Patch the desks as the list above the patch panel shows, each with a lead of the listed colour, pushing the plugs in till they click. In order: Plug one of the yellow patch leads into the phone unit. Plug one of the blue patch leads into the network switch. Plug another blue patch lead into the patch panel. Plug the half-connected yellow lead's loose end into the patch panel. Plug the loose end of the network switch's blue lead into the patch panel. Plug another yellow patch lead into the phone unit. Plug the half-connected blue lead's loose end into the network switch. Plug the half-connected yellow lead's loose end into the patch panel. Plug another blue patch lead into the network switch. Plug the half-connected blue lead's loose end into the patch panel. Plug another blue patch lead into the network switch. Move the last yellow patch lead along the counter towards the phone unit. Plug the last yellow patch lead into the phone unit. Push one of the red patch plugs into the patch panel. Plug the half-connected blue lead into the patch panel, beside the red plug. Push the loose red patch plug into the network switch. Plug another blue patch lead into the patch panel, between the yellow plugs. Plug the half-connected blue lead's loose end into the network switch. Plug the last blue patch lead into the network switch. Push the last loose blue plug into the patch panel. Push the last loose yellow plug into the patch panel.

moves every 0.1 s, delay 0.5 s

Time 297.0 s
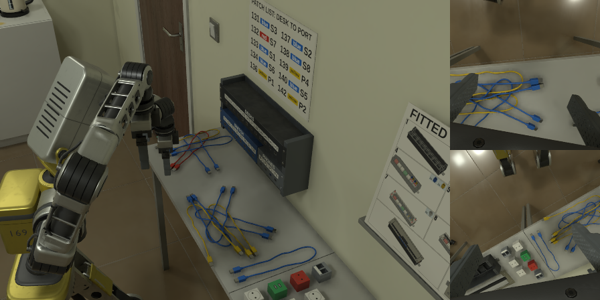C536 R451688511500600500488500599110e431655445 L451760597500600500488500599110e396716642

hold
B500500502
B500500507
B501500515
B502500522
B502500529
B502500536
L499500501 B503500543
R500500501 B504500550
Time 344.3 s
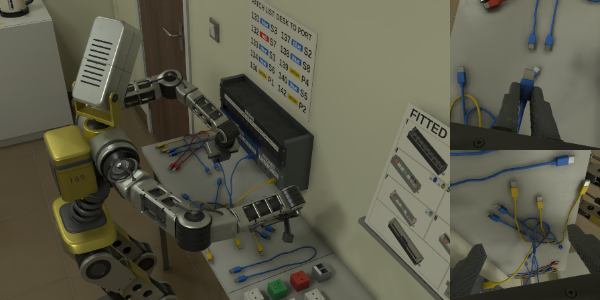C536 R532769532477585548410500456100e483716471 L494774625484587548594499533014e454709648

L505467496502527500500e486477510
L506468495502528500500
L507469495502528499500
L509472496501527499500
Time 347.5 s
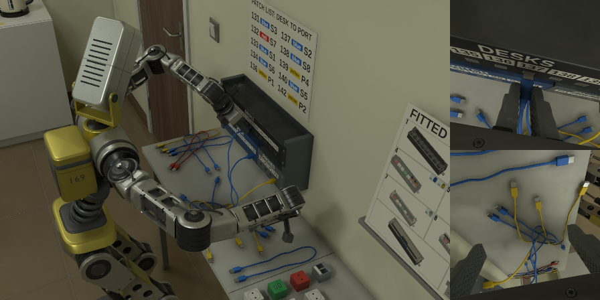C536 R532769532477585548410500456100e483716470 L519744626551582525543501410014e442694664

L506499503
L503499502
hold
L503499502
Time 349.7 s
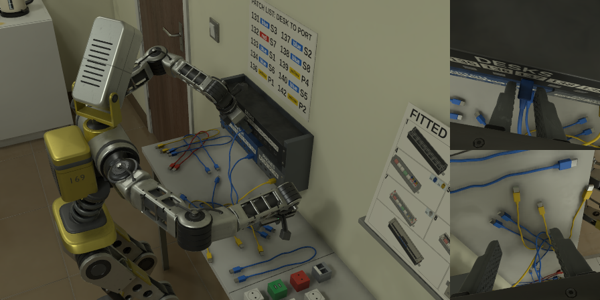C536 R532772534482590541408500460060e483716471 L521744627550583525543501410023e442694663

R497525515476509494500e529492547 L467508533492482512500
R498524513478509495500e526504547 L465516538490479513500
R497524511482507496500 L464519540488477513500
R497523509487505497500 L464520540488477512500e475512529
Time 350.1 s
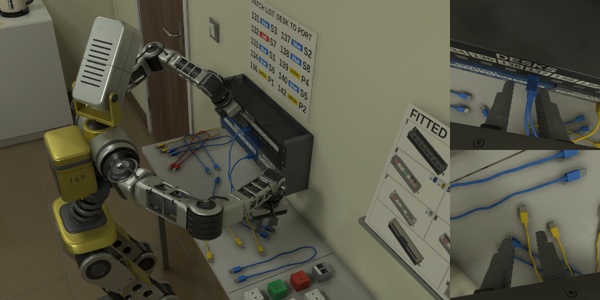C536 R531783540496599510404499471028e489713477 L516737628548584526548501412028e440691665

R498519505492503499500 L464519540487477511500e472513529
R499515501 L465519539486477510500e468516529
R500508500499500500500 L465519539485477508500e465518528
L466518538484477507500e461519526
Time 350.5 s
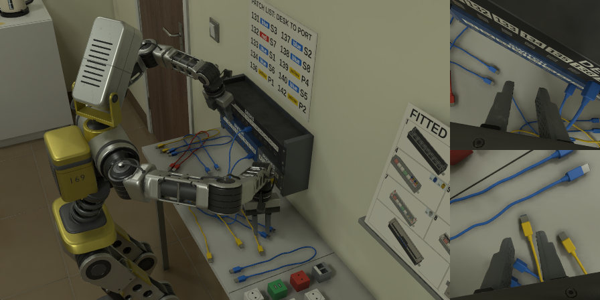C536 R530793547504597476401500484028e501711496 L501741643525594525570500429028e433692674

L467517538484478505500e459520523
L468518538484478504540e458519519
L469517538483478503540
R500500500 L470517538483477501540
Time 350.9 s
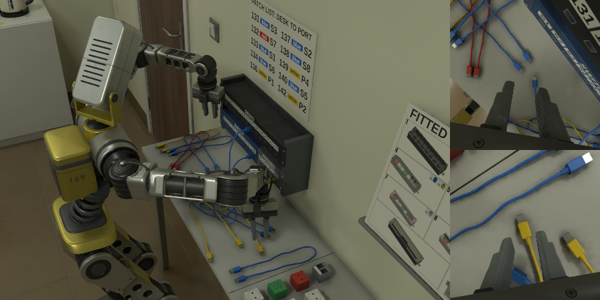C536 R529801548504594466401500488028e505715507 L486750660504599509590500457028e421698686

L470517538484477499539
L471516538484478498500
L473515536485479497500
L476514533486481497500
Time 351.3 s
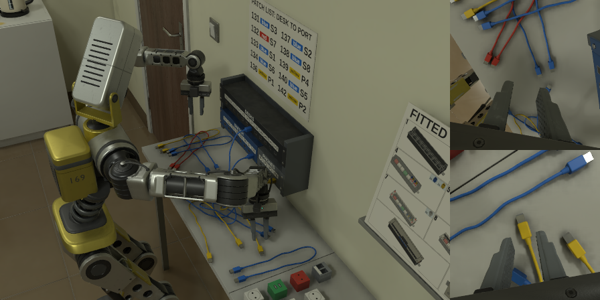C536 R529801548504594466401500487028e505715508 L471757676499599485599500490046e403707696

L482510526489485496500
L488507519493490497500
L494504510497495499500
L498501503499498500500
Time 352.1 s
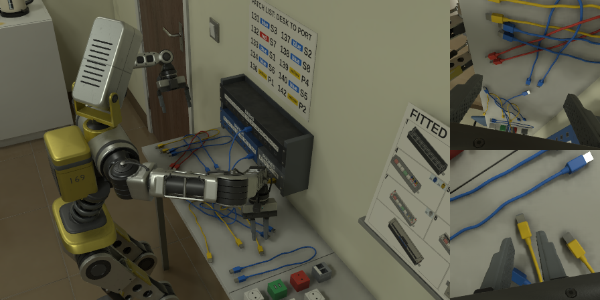C536 R529801548504594466401500487028e505715508 L451769703522585452591500543100e373719700

R501516495499492500500e500509498
R500516496500494500500e500515496
R500513497500497500500
R500510498500499500500
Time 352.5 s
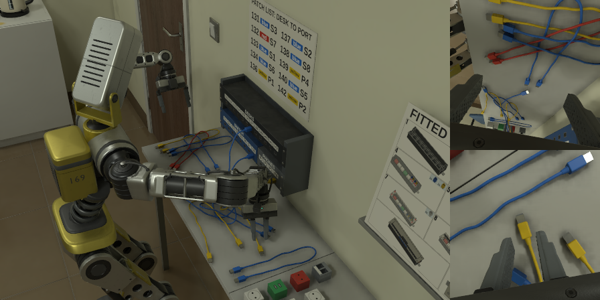C536 R530801548505594466401500487026e505715508 L451769703523585452590500543100e373719699

hold
hold
R500500500
R500500500500500500475
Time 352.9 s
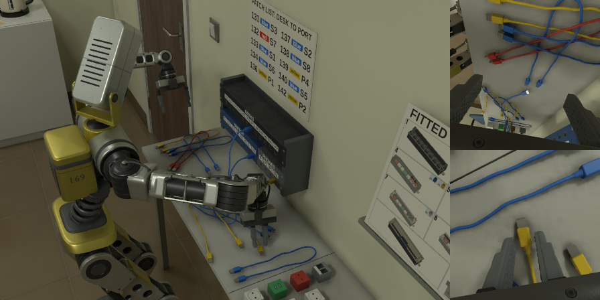C536 R530808547508594466403500477025e505719507 L451769703523585452590500543100e373719699

hold
hold
hold
hold
hold
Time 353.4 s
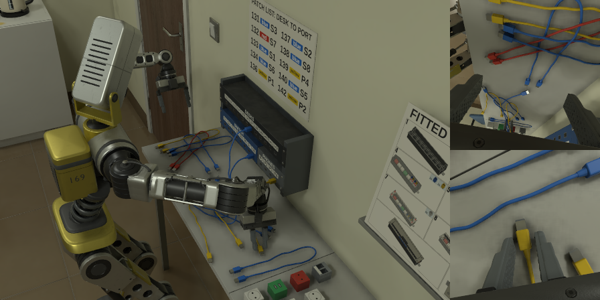C536 R530810546508594466403500476025e505721507 L451769703523585452590500543100e373719699

R500494501
R500486501500499500500
R500475502500497500500
R500466502500493500500
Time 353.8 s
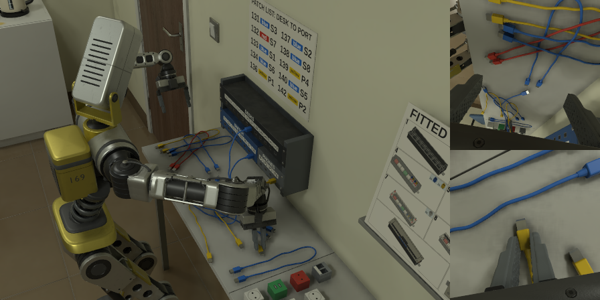C536 R530810546508594466403500476014e505721507 L451769703523585452590500543100e373719699

R501458503499488500500
R501452504499484500500
R501447505499480500500e493476490
R501446504499477500500e491474489
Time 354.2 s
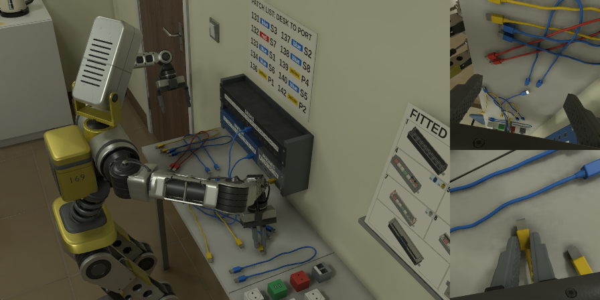C536 R530806546509594466403500475014e505718505 L451769703523585452590500543100e373719699

R501445504499477500500
R501445505499477500500
R501445506499476499500
R501446506499476499500
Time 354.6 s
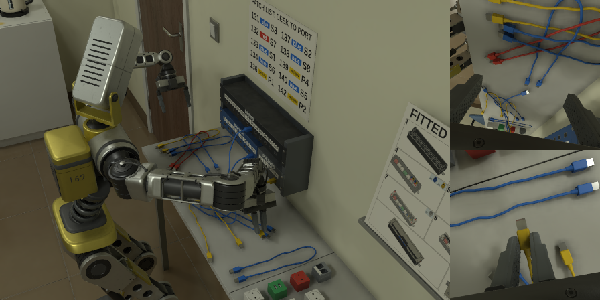C536 R530789548514593467408500460014e503712501 L451769703523585452590500543100e373719699

R500448508499477500500e491482494
R499453512499477500500e493482499
R497462522499477499500e497484506
R495473532500476499500e501487514
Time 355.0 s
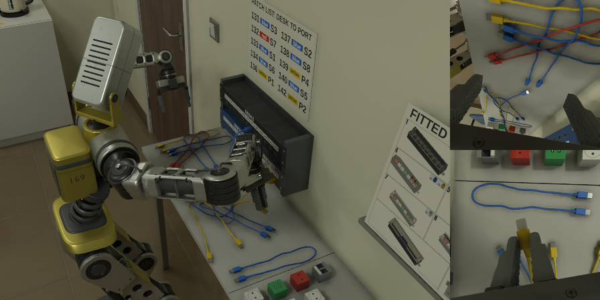C536 R530765550525593473428500431014e499702496 L451769703523585452590500543100e373719699

R492484543500476499500e505488523
R490493550500476499500e508490530 L500500500
R489498555500476499500e509492534
R489499556500477499500e508494536
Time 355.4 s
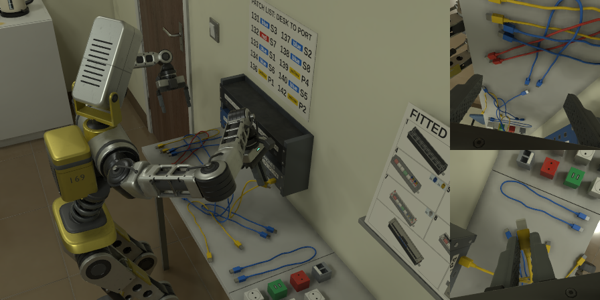C536 R530743554534592483456499410014e495695493 L451769703523585452590500543100e373719699

R488500556501477499500e507496536
R489501554501477499500e506498535
R491504547501480499500e505501531
R495508539501485500500e504504525
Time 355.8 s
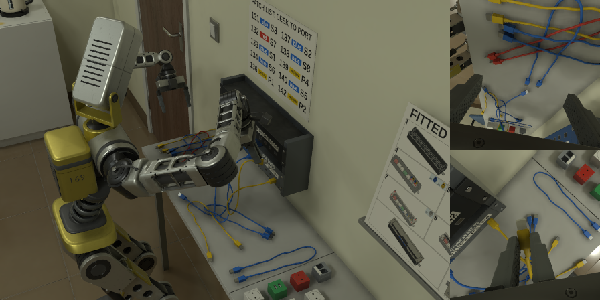C536 R527735571539592495491499400014e497689502 L451769703523585452590500543100e373719699

R499514526501490500500
R502517515500494500500
R503516507
R503512503
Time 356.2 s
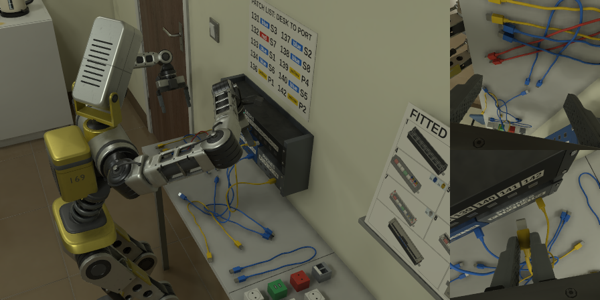C536 R522735595540591509525498403014e500687518 L451769703523585452590500543100e373719699

R502506501501500500500
R501502500
hold
hold
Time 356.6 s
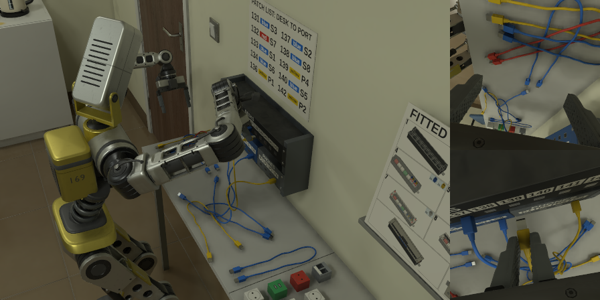C536 R521740607538591516541499409014e502690526 L451769703523585452590500543100e373719699

hold
hold
hold
hold
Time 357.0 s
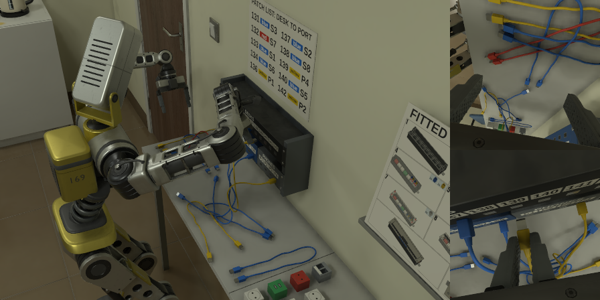C536 R522744608538591517542499409014e502692527 L451769703523585452590500543100e373719699

hold
R503499502
R506498504499499500500
R508499505
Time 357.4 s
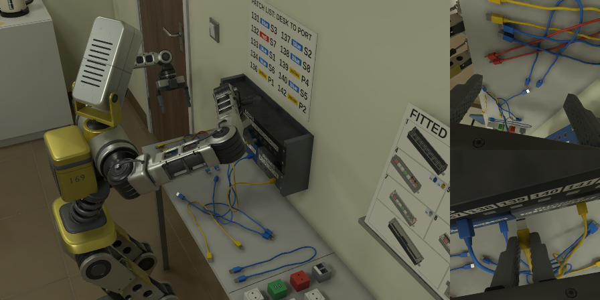C536 R522744608538591517542499409014e502692527 L451769703523585452590500543100e373719699

R508499504
R507499503500500499500
R505499503
R504500503
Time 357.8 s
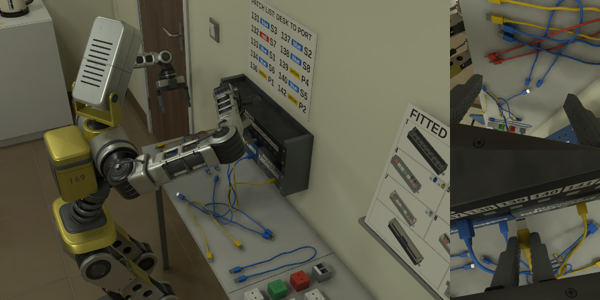C536 R523743609538591517542499409014e502692528 L451769703523585452590500543100e373719699

R504500502
R504500502
hold
hold
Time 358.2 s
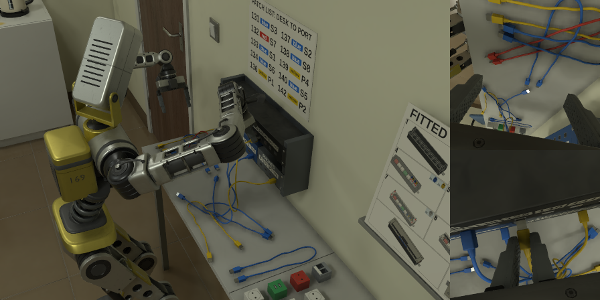C536 R525743610538591516542498409014e503692529 L451769703523585452590500543100e373719699

R505500502
R507500503
R509500504
R511501505
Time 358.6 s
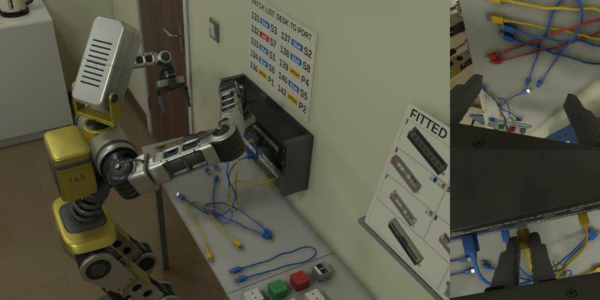C536 R526743610538591516542498409014e503692530 L451769703523585452590500543100e373719699

R512501506
R513501506
hold
hold
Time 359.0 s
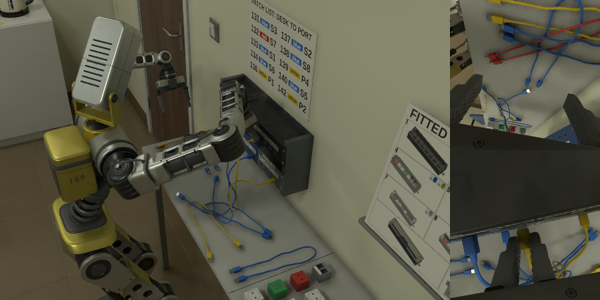C536 R527743611538591515543498410014e503693530 L451769703523585452590500543100e373719699

R507501503
R504501502
R503501502
hold
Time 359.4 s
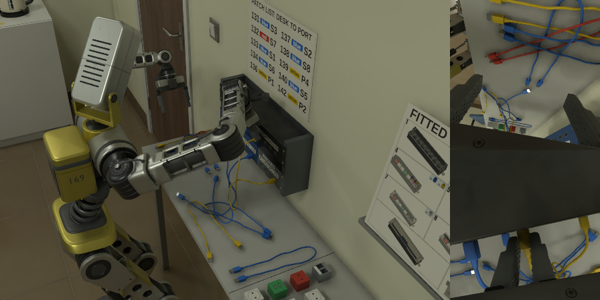C536 R528743611537592515543497410014e503693532 L451768703523585452590500543100e373719699

hold
R501500501500500500500
hold
hold
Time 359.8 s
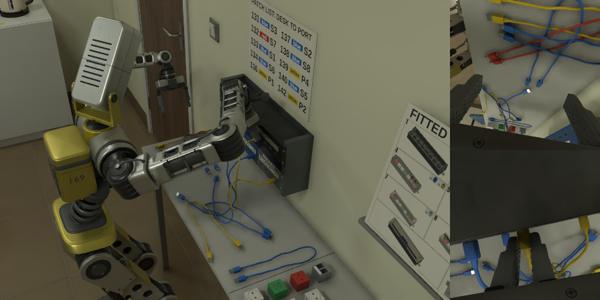C536 R528743611537592515543498410014e503693531 L451769703523585452590500543100e373719699

hold
R500500500500500500500
hold
hold
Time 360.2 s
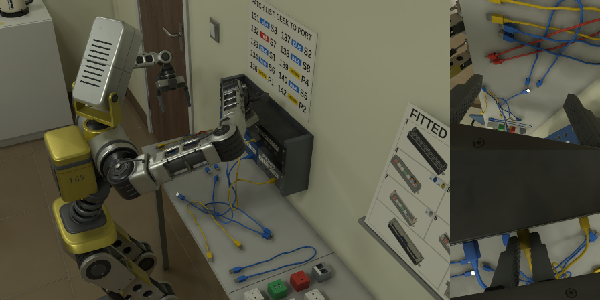C536 R528743611537592515542498409014e503693531 L451769703523585452590500543100e373719699

hold
R500500500500500500510 L504503493503501501460
R500499500500500500509 L509507484506503502460
R500495500501500499500 L514510475509505504460
R499490499 L517513469512506505468
R497484495500502500500 L521515464515506506500
R495482489499504502505 L523517462516507506500
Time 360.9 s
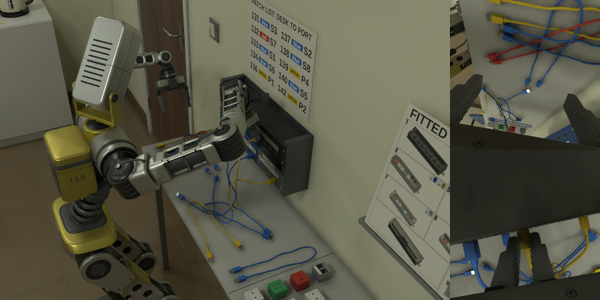C536 R528743611537592515542498409022e503693531 L452769702522586453590500543085e373719699

R495487480498509505500 L524517461516508505500e541493498
R497496472497514508500 L524516460516507505500
R500506464497518511500 L524515461517507504500
R501515459498521513500e502506478 L524516461517507504500
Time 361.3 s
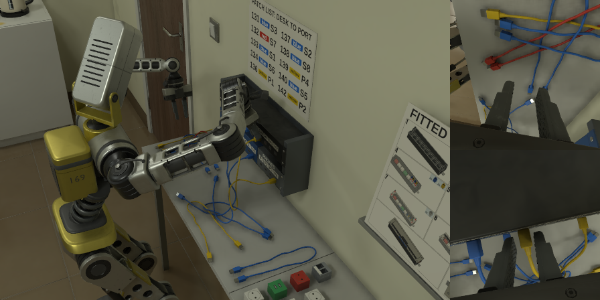C536 R528740611538591515542498409023e503692531 L458774691514593465593500536028e377719700

R502520457498523515500e502509475 L524516461517507503500
R502520458499523515500e501511473 L524515460516508503500
R502520458501523515500 L525515461516508503500
R502519459502523514500 L525515462517507502500
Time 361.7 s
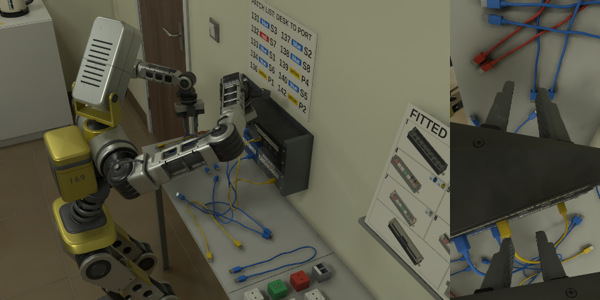C536 R526736599530595506524498403028e502691525 L469782672502600491597500524028e400717698

R502519459503523514500 L524515463517507501500
R502519461504523514500 L523516465515507501500
R503519461505523513500 L518517472512505500500
R503519462506522512540 L513518479509504500500
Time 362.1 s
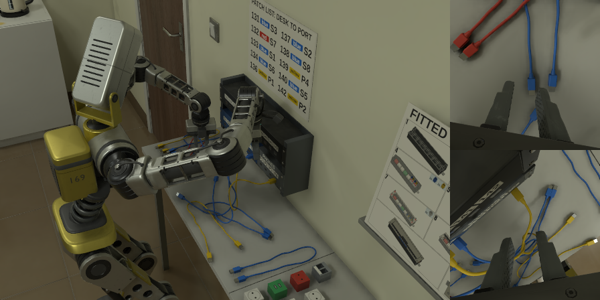C536 R527744583511599498494499400028e502694516 L479788657498599513599500515028e419716691

R503518462508522512540e485516464 L508517488505503500500e513507479
R504518462509523512540e482515465 L504513495
R504518463510523511539 L501507499
R504518464510522509500
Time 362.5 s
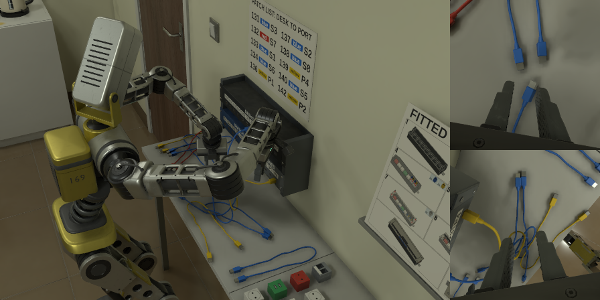C536 R528752566490599504460499408028e501702501 L489795642498593536600500505028e441719673

R505516466510521508500
R506514469510519507500
R505511476508515505500
R503508483505511503500
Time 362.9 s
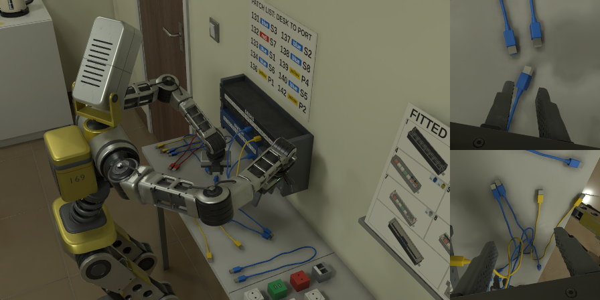C536 R530761547476594525429500430099e493711482 L492801637499591542600500502028e448723663

R501504491
R501501497501502500500 L500500500501500500500
hold
hold
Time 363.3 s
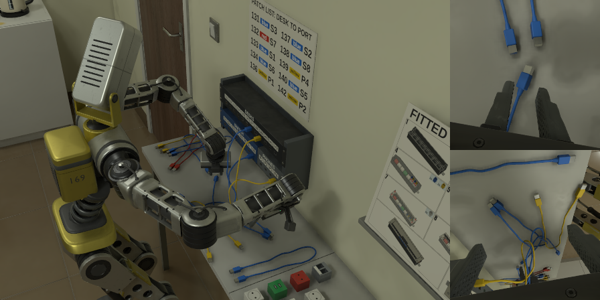C536 R532767535476587543413500451100e486716473 L492801637499591542600500502028e448723663

L499500501501503495500
L498499501502506489500
L496498502503508484500
L496499502504509482500
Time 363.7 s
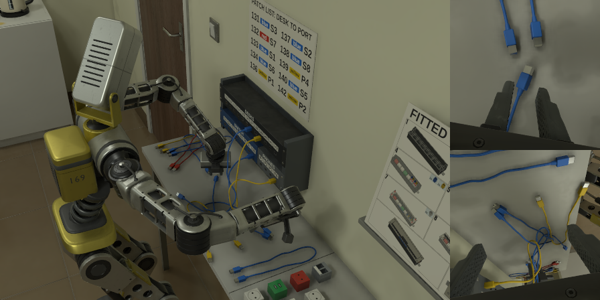C536 R533768532478585548409500458100e482718470 L492801637499591542600500501028e448723663

L498505502503508484500
L500512503501506489500
L502517505500503495500
L503517504
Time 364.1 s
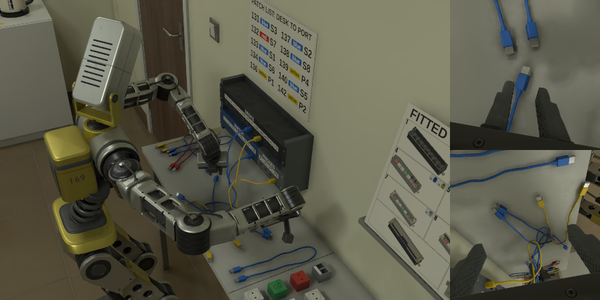C536 R533768532478585548410500457100e482718470 L491801638516588545599486494028e445721667

L502514503
L501509501
L500505500
L500501500500500500472
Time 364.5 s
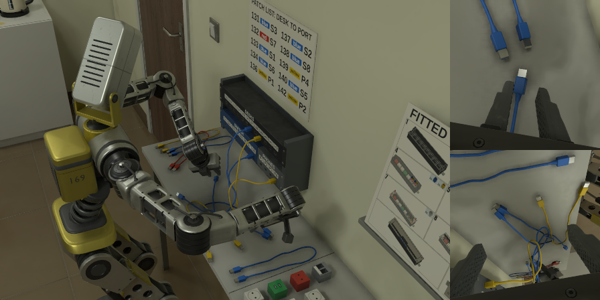C536 R533768532478585548410500457100e482718470 L491804639534583545594470485028e443722670

hold
hold
hold
hold
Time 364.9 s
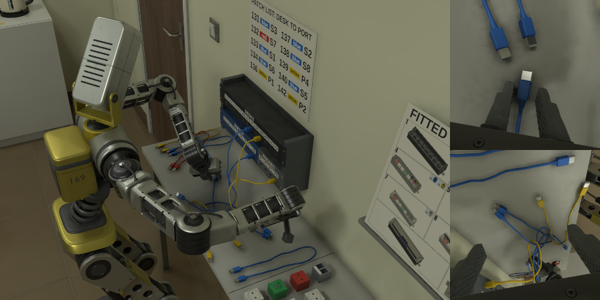C536 R533768532478585548410500457100e482718470 L492809640534583545594469484028e443725670

hold
L500494500
L500486499e500488501
L501475496e501482500
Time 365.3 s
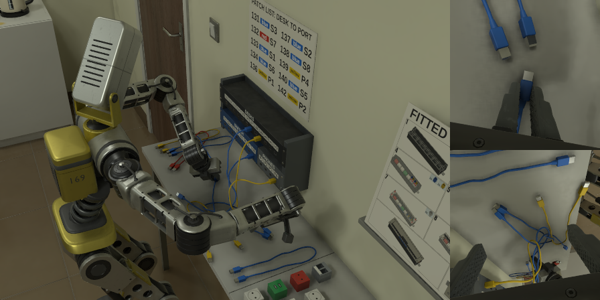C536 R533768532478585548410500457100e482718470 L492809640534583545594469484014e443726669

L502467494e500479500
L505459492
L509453491
L511449489
L512447488
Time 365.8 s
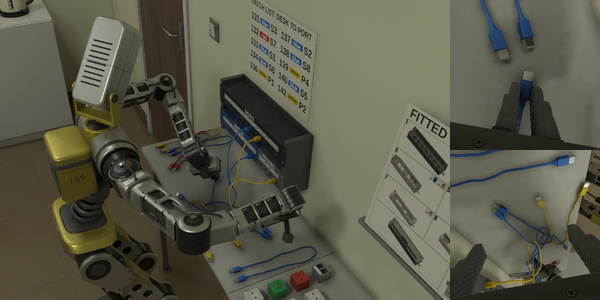C536 R533768532478585548410500457100e482718470 L492806640534583545594469484014e443723670

L513448488500502500500
L513451488501505501500e499472490
L513454488501511503500
L513456488501516505500
